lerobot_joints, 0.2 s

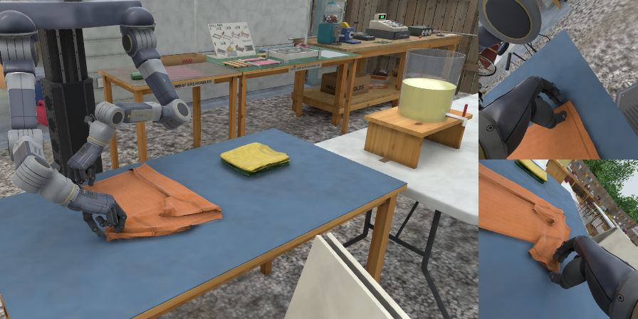R joints 21 44 -9 50 53 -86 -81, 597 -217 28, 7 16 -99, 40 90 17, 27, tips 15 26 124, 24 68 125, 6 68 125, -10 40 66, -22 39 59. L joints 2 38 -72 91 44 -68 -14, 315 -153 24, 0 6 -100, -3 100 6, 21, tips 15 -29 124, 24 -65 125, 6 -65 126, -10 -41 66, -21 -39 59. Torso joints 565. Base. Camera 1480 -600 639, -66 63 -41, 68 73 3
{"right_j1.pos": 21.5, "right_j2.pos": 43.9, "right_j3.pos": -9.1, "right_j4.pos": 50.0, "right_j5.pos": 52.5, "right_j6.pos": -85.5, "right_j7.pos": -81.0, "right_grip.pos": 28, "right_thumb_x.pos": 14.5, "right_thumb_y.pos": 26.1, "right_thumb_z.pos": 124.3, "right_index_x.pos": 23.8, "right_index_y.pos": 67.9, "right_index_z.pos": 125.3, "right_middle_x.pos": 6.5, "right_middle_y.pos": 67.9, "right_middle_z.pos": 125.3, "right_ring_x.pos": -10.0, "right_ring_y.pos": 39.9, "right_ring_z.pos": 65.9, "right_little_x.pos": -21.5, "right_little_y.pos": 38.9, "right_little_z.pos": 59.5, "left_j1.pos": 1.5, "left_j2.pos": 37.6, "left_j3.pos": -72.3, "left_j4.pos": 90.7, "left_j5.pos": 44.1, "left_j6.pos": -68.4, "left_j7.pos": -14.1, "left_grip.pos": 22, "left_thumb_x.pos": 14.9, "left_thumb_y.pos": -28.8, "left_thumb_z.pos": 124.1, "left_index_x.pos": 23.7, "left_index_y.pos": -64.7, "left_index_z.pos": 125.1, "left_middle_x.pos": 6.1, "left_middle_y.pos": -65.0, "left_middle_z.pos": 125.6, "left_ring_x.pos": -9.7, "left_ring_y.pos": -40.6, "left_ring_z.pos": 65.7, "left_little_x.pos": -21.4, "left_little_y.pos": -39.2, "left_little_z.pos": 59.2, "t1.pos": 565.3, "forward.pos": 0.0, "left.pos": 0.0, "turn_left.pos": 0.0}

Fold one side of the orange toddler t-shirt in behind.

{"right_j1.pos": 21.3, "right_j2.pos": 43.6, "right_j3.pos": -9.0, "right_j4.pos": 48.9, "right_j5.pos": 52.5, "right_j6.pos": -84.5, "right_j7.pos": -82.1, "right_grip.pos": 28, "right_thumb_x.pos": 14.8, "right_thumb_y.pos": 26.7, "right_thumb_z.pos": 124.4, "right_index_x.pos": 23.8, "right_index_y.pos": 67.8, "right_index_z.pos": 125.2, "right_middle_x.pos": 6.4, "right_middle_y.pos": 68.0, "right_middle_z.pos": 125.3, "right_ring_x.pos": -10.0, "right_ring_y.pos": 39.9, "right_ring_z.pos": 65.9, "right_little_x.pos": -21.3, "right_little_y.pos": 38.9, "right_little_z.pos": 59.7, "left_j1.pos": 1.9, "left_j2.pos": 36.8, "left_j3.pos": -72.8, "left_j4.pos": 89.9, "left_j5.pos": 43.6, "left_j6.pos": -67.2, "left_j7.pos": -15.0, "left_grip.pos": 21, "left_thumb_x.pos": 15.0, "left_thumb_y.pos": -29.2, "left_thumb_z.pos": 124.6, "left_index_x.pos": 23.7, "left_index_y.pos": -64.0, "left_index_z.pos": 125.2, "left_middle_x.pos": 6.3, "left_middle_y.pos": -65.4, "left_middle_z.pos": 125.9, "left_ring_x.pos": -9.7, "left_ring_y.pos": -40.7, "left_ring_z.pos": 65.9, "left_little_x.pos": -21.0, "left_little_y.pos": -39.3, "left_little_z.pos": 58.9, "t1.pos": 565.3, "forward.pos": 0.1, "left.pos": 0.0, "turn_left.pos": 0.0}
